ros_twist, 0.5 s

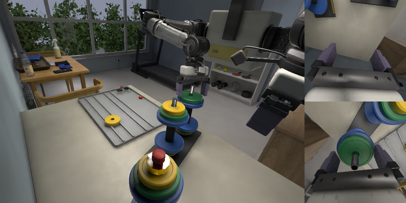R 483 83 224, 10 17 -98, 85 -52 0, 94. L 606 348 308, 2 -17 -99, -99 -14 0, 94. Base. Camera 977 397 479, -59 -65 -48, -76 65 6

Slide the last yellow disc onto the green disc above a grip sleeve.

right_twist: {linear: {x: -0.002, y: -0.003, z: 0.023}, angular: {x: 0.00, y: 0.00, z: 0.00}}
right_gripper: {position: 0.094}
left_twist: {linear: {x: 0.000, y: 0.000, z: 0.000}, angular: {x: 0.00, y: 0.00, z: 0.00}}
left_gripper: {position: 0.094}
cmd_vel: {linear: {x: 0.000, y: 0.000}, angular: {z: 0.000}}
